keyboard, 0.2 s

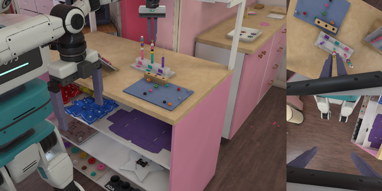R -174 430 613, 0 100 0, 55 0 84, 128. L 42 485 1345, 0 100 0, -100 0 9, 14. Base. Camera 665, -1 52 85, 100 1 0

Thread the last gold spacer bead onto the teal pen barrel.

L> a1 f7 x4
